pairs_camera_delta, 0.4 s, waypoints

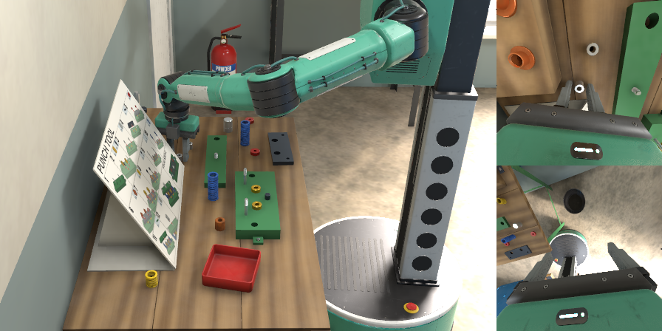R 19 -557 2059, -2 85 53, 8 -53 84, 110. L -192 -27 1809, -1 85 53, 97 13 -19, 29. Base. Camera 962, 2 -85 -53

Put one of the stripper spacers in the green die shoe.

R: position x=+0 y=+0 z=-1 rotation rx=+0.0 ry=+0.0 rz=+0.1 | L: position x=+0 y=+0 z=+0 rotation rx=+0.1 ry=-0.4 rz=+0.1 grip=-29 | base forward=+0 left=+0 turn_left=+0.0
